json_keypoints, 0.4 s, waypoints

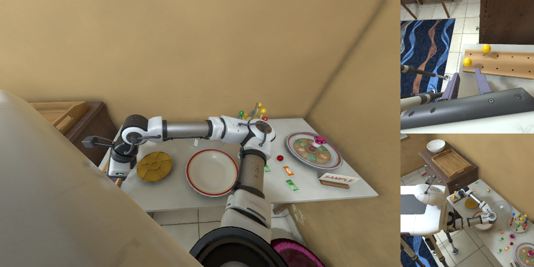R 248 416 915, -51 36 -78, 58 81 0, 36. Base. Head 34 44. Camera 238 45 1330, 60 40 -69, 56 -83 0
{"arm": {"points": [309.3, 371.9, 1008.7, 231.9, 392.6, 915.1, 264.5, 438.4, 915.1]}, "base": [0.0, 0.0, 0.000], "head": [0.592, 0.766]}

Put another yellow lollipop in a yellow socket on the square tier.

{"arm": {"points": [271.1, 401.2, 962.1, 193.8, 422.6, 868.5, 226.3, 468.4, 869.0]}, "base": [-0.1, 0.0, 0.000]}
